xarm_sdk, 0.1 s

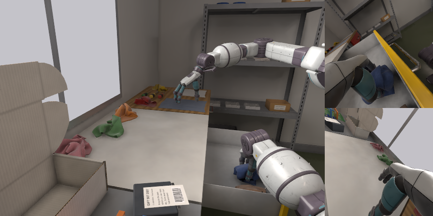R 762 -280 942, 0 0 -100, 82 57 0, 100, tips 21 -2 154, 30 118 155, 6 118 155. L 442 21 693, 0 0 -100, -6 100 0, 27, tips 22 -35 153, 30 -83 155, 6 -82 155. Base. Camera 643 896 1273, 21 -93 -31, -97 -23 1
right.set_servo_cartesian([762.4, -280.3, 941.7, 179.8, 0.1, 124.6])
right.set_gripper_position(717)
right.move_thumb(20.8, -2.5, 153.5)
right.move_index(30.1, 118.1, 154.8)
right.move_middle(5.6, 118.5, 154.8)
left.set_servo_cartesian([441.9, 20.9, 692.9, 180.0, -0.2, -176.6])
left.set_gripper_position(194)
left.move_thumb(21.7, -34.8, 152.9)
left.move_index(29.5, -82.9, 155.1)
left.move_middle(5.9, -81.6, 154.9)
base.move(0.0, 0.0, 0.0)

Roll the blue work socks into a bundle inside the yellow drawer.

right.set_servo_cartesian([762.3, -280.3, 941.8, 179.8, 0.1, 124.6])
right.set_gripper_position(715)
right.move_thumb(20.9, -2.4, 153.6)
right.move_index(30.0, 118.4, 154.8)
right.move_middle(5.6, 118.7, 154.8)
left.set_servo_cartesian([437.1, 27.1, 691.9, 180.0, -0.2, -176.6])
left.set_gripper_position(186)
left.move_thumb(21.5, -35.6, 152.7)
left.move_index(29.6, -82.4, 155.1)
left.move_middle(5.9, -81.1, 154.8)
base.move(-0.1, 0.0, 0.0)
